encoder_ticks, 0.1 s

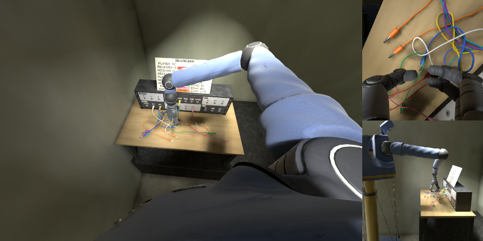R joints 84 35 -108 104 -71 -11 152, 691 -146 82, 0 -2 -100, 99 13 0, 21, tips 0 -22 159, 15 21 160, -15 22 160. Torso joints 909. Head -19 53. Camera 127 -11 858, 57 -20 -80, -32 -95 1
2999,2441,816,3236,1245,1921,3773,21,0,-22,159,15,21,160,-15,22,160,909,1833,2651

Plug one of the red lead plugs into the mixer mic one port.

3022,2445,786,3251,1266,1928,3571,21,0,-22,159,15,21,160,-15,21,160,908,1834,2650
